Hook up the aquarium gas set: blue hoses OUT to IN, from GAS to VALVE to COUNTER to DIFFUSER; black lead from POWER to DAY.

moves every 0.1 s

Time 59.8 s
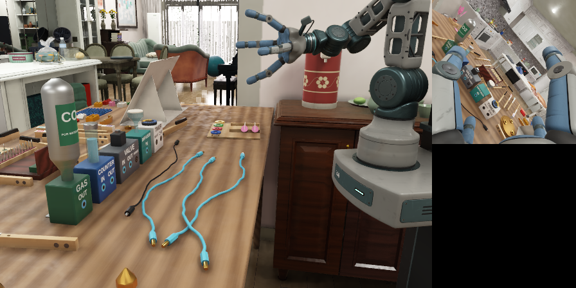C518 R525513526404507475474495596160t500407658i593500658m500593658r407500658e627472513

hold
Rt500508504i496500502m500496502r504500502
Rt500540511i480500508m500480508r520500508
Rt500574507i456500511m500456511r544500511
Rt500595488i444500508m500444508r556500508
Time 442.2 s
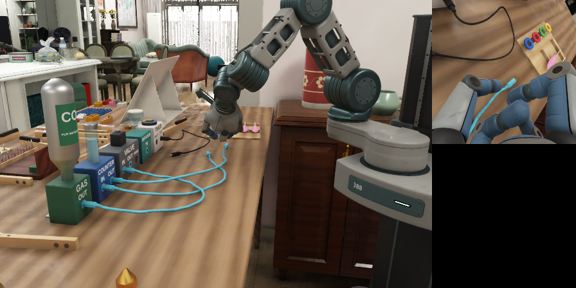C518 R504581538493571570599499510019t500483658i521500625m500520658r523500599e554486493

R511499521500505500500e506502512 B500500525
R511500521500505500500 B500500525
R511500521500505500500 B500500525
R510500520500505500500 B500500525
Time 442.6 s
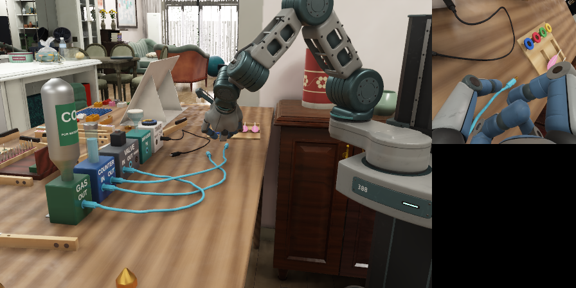C518 R504580538493571570599499511019t500483658i521500625m500520658r523500599e555486493

R511500520500505500500 B500500525
R512500521500505500500 B500500524
R511500521500505500500 B500500524
R511500520500505500500 B500500524
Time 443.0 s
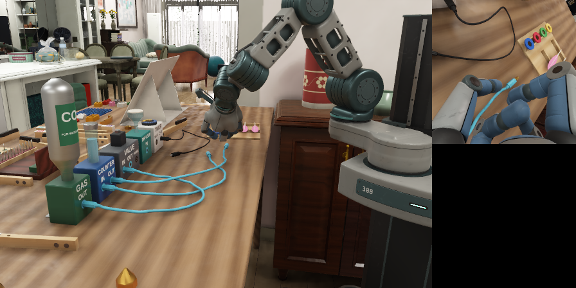C518 R504580538493572569599499511019t500483658i521500625m500520658r523500599e555486492

R511500520500505500500 B500500524
R511500520500505500500 B500500523
R510500520500505500500 B500500522
R510500520501505500500 B500500522
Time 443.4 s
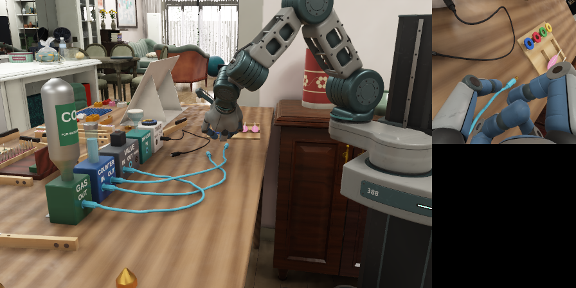C518 R505581538493572569599499511019t500483658i521500625m500520658r523500599e555486491

R510500518501505500500 B500500522
R510500518500505500500 B500500522
R510499518500504500500 B500500521
R509500518500504500500 B500500520
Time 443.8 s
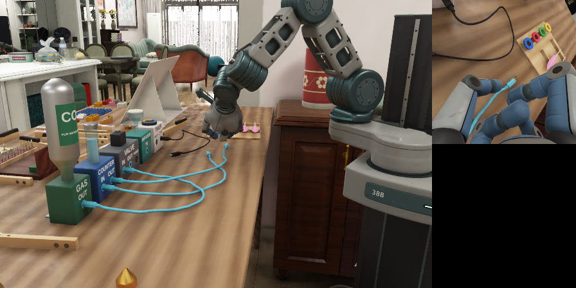C518 R505580538493571570599499510019t500483658i521500625m500520658r523500599e554486491

R509500518500504500500 B500500519
R509500517500505500500 B500500519
R509500516500504500500 B500500518
R509500515500504500500 B500500518
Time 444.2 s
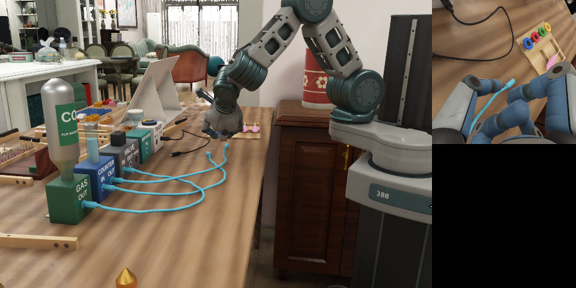C518 R505580539493571570600499510019t500483658i521500625m500520658r523500599e554485490

R509500516500504500500 B500500517
R508500515500504500500 B500500516
R507500514500503500500 B500500515
R507499513500503500500 B500500515
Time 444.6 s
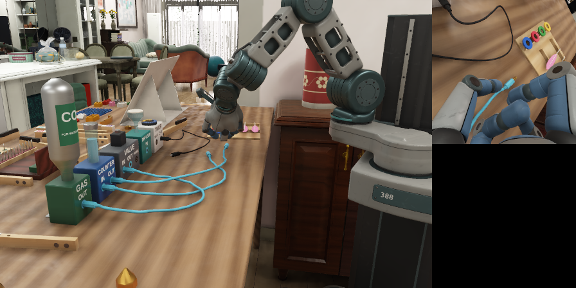C518 R505581539494572570600499509019t500483658i521500625m500520658r523500599e554485490

R507499513500503500500 B500500514
R506500512500503500500e502502507 B500500513
R506500512500503500500e502502507 B500500512
R506500511500503500500e503503507 B500500511
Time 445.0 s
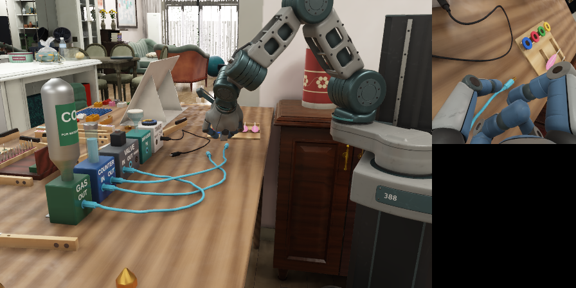C518 R505581540494572570600499509019t500483658i521500625m500520658r523500599e555486490

R506500510500503500500e502502506 B500500510
R505500510e501499505 B500500509
R505500508500502500500e501499504 B500500508
R504500507 B500500508
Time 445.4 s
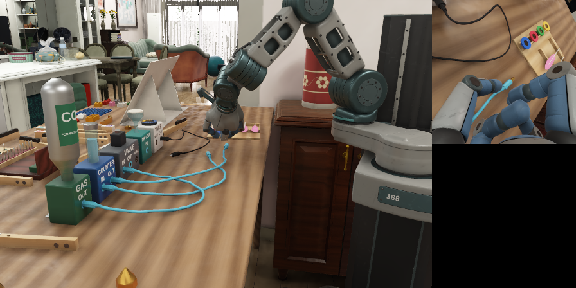C518 R506581541495572570600499508019t500483658i521500625m500520658r523500599e555486491

R504499507501502501500 B500500507
R503499506 B500500506
R503500506500502500500 B500500504
R503500505 B500500503
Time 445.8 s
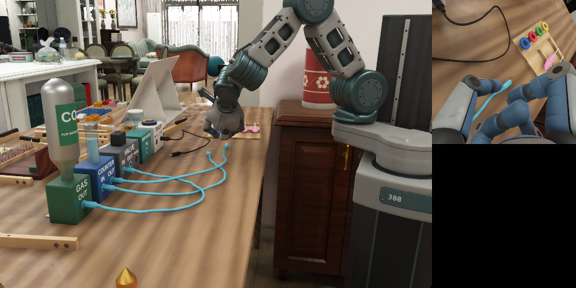C518 R506580541495571570600500508019t500483658i521500625m500520658r523500599e555486491

R503500504 B500500502
R502500503500501500500
R501500503
hold
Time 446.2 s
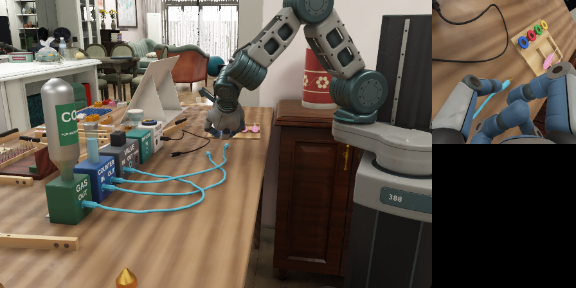C518 R507580542496571570600500507019t500483658i521500625m500520658r523500599e555486491

R501500501
hold
hold
hold
R501500502 B501500501
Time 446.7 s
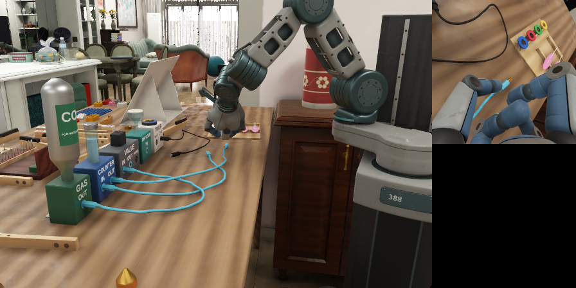C518 R507580542495571570600500507019t500483658i521500625m500520658r523500599e555486492

R503500506 B504500503
R505500510500501500500 B508500506
R506500511 B510500508
R506500512 B511500509
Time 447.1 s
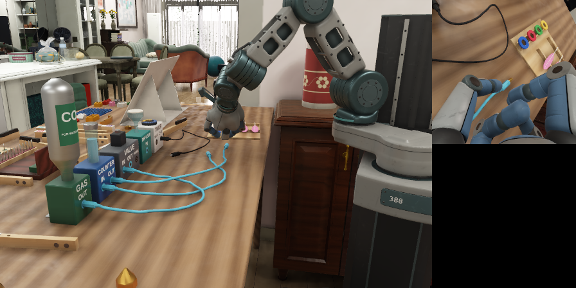C518 R506581542495571570600500507019t500483658i521500625m500520658r523500599e555485490

R507500512500501500500 B510500508
R506499511 B508500506
R504499508500501500500 B505500504
R503500506
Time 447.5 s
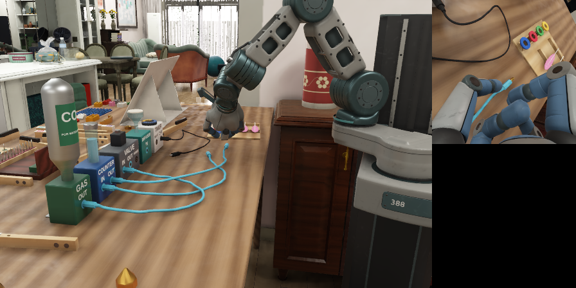C518 R506580541495571570600499508019t500483658i521500625m500520658r523500599e554485488

R503500504500501500500
R503500504
hold
hold
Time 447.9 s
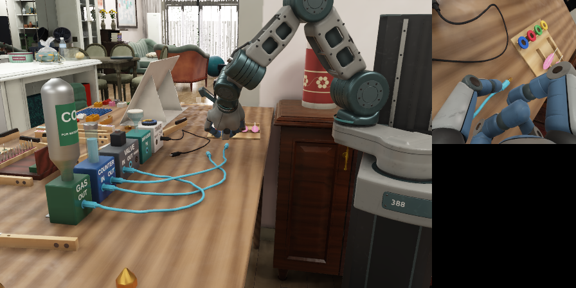C518 R507580542495571570600499507019t500483658i521500625m500520658r523500599e554485489

R500500500
B505500501
B517500504
B532500507
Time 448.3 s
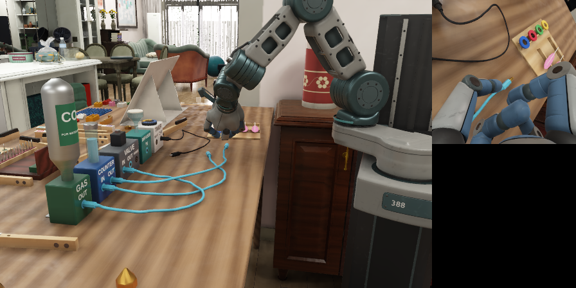C518 R506581540495572570600500508019t500483658i521500625m500520658r523500599e553485486

B545500511
B552501513
B553501513
B548501510
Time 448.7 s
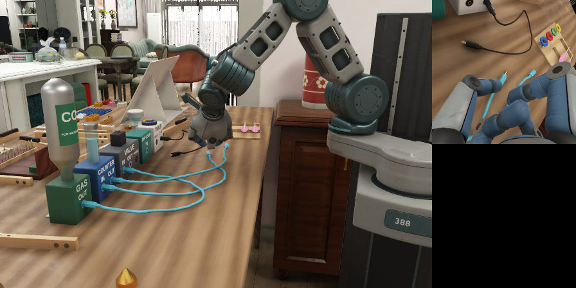C518 R494581515492571570599499511019t500483658i521500625m500520658r523500599e544485464

B538500506
B524500504
hold
hold
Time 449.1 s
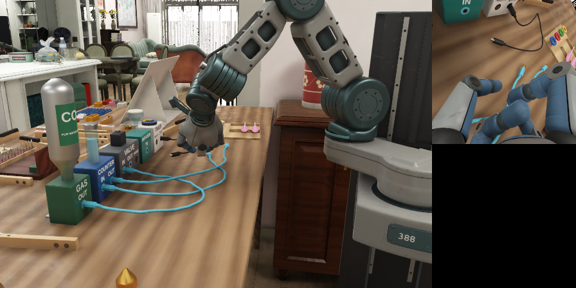C518 R489580503492571570599499513019t500483658i521500625m500520658r523500599e540485452

hold
hold
hold
R500500501
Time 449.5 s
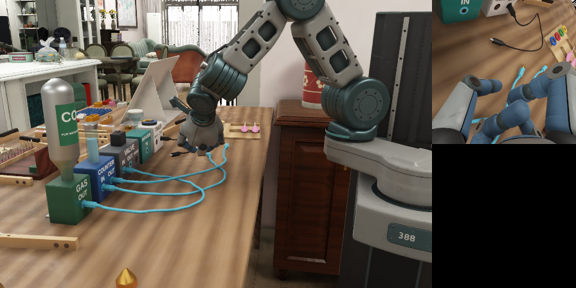C518 R489581504491571570599499513019t500483658i521500625m500520658r523500599e540485453

R499500501
R498500502
R496501504500501500500
R494501506499501500500e492500501
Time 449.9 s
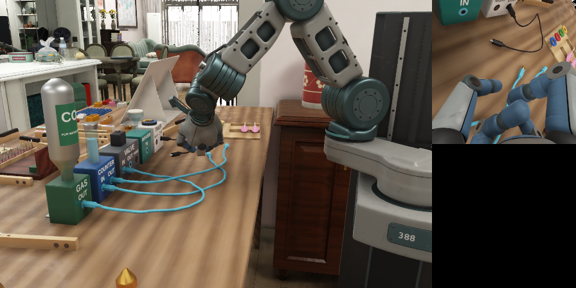C518 R489581505492571570599499512019t500483658i521500625m500520658r523500599e539485453

R493501507499501500500e490499501
R492501507499502500500e489500501
R491501509e488502501
R490502510499502499500e488502501
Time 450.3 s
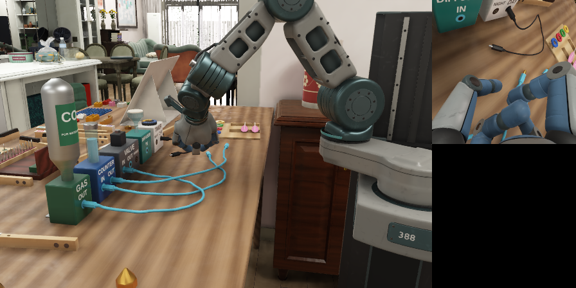C518 R485581508494572569600499510019t500483658i521500625m500520658r523500599e534485453

R490501511499502499500e487502502
R491501513499502500500e487501502
R492502514499502500500e486501501
R491501514499502500500e487502501
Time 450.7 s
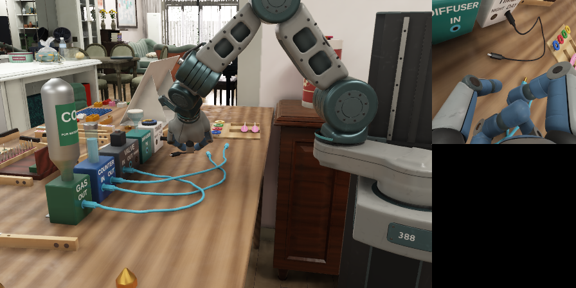C518 R481582513497574567600498507019t500483658i521500625m500520658r523500599e529486454

R493500514499503500500e487502500
R495501515500503501500e488502500
R496501515500503501500e489502499
R499500516500503500500e491502499
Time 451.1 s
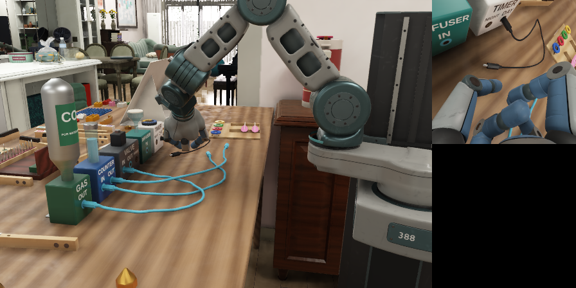C518 R479583520499574567600499502019t500483658i521500625m500520658r523500599e524487454

R502500516500503500500e493502499
R504500516500503501500e494502498
R507499516500503501500e496502497
R510498516500503500500e498502497
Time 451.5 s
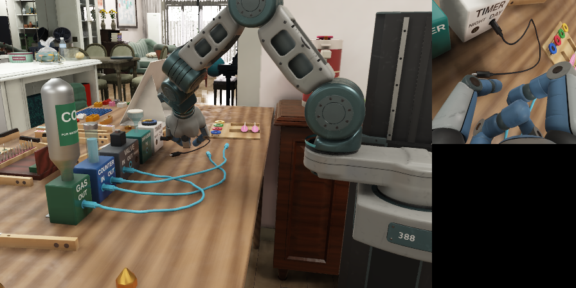C518 R480583526502575566600499498019t500483658i521500625m500520658r523500599e521488453

R513498516501503500500e500502498
R515499515501503500500e502502497
R517498514501503501500e504502496
R519497513501503501500e506502496
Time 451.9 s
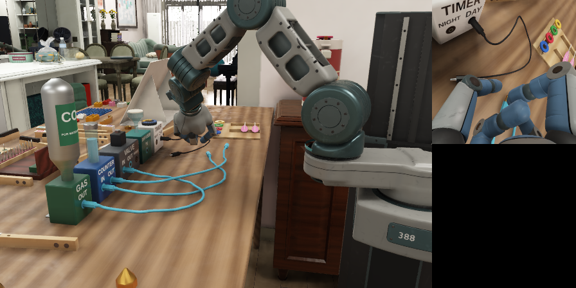C518 R486582533505574567600500494019t500483658i521500625m500520658r523500599e521489452

R521498512501503500500e507502496
R522498511501503500500e507503496
R522498510501503500500e508502496
R522497509502503500500e508501497
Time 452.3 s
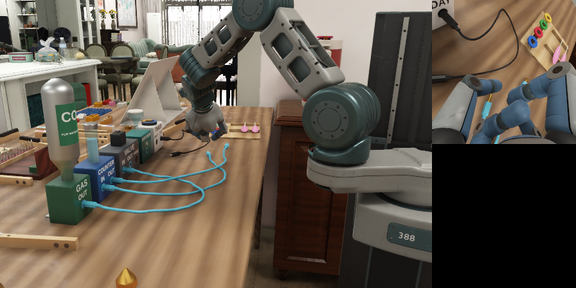C518 R495581538507573568599500489019t500483658i521500625m500520658r523500599e525490451

R522497508e509501497
R520498507501502500500e509502496
R519498505501502500500e507502498
R516498505501502499500e506501498
